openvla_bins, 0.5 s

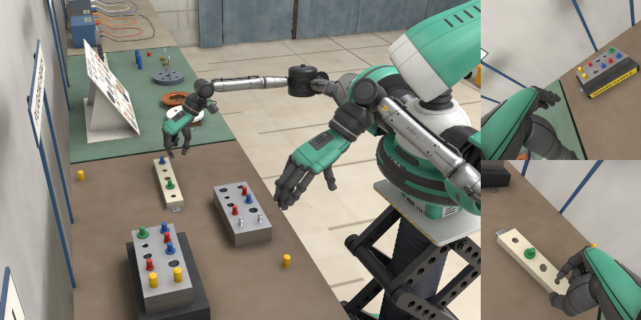R -200 -23 1557, -1 87 50, -87 24 -43, 13, tips 15 27 124, 16 67 126, 6 44 73, -10 40 66, -21 39 59. L 129 62 958, 0 86 52, 93 -19 32, 96, tips 15 12 123, 21 -106 124, 4 -106 125, -13 -107 122, -28 -104 102. Base. Camera 880, 0 -86 -52

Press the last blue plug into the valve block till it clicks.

84 123 166 128 149 141 34 128 128 128 128 128 128 128 127 128 128 128 128 128 128 128 128 128 128 128 128 128 255 128 128 128 128 128 128 128 128 128 128 128 128 128 128 128 128 128 128
